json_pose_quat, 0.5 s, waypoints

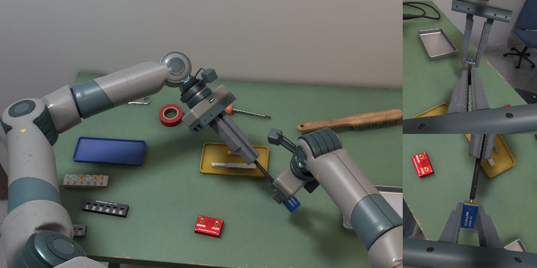R 593 243 101, -4 31 -95, 99 14 0, 27. L 580 339 148, 13 -86 -49, -91 -30 29, 6. Camera 56 -318 1395, 31 50 -81, 79 -61 -8
{"right": {"position": [0.593, 0.243, 0.101], "rotation": [0.117, -0.649, -0.745, -0.105], "gripper": 0.027}, "left": {"position": [0.580, 0.339, 0.148], "rotation": [0.388, 0.739, -0.447, 0.322], "gripper": 0.006}}

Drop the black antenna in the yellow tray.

{"right": {"position": [0.593, 0.242, 0.101], "rotation": [0.117, -0.649, -0.745, -0.104], "gripper": 0.017}, "left": {"position": [0.580, 0.341, 0.149], "rotation": [0.456, 0.829, -0.244, 0.215], "gripper": 0.000}}
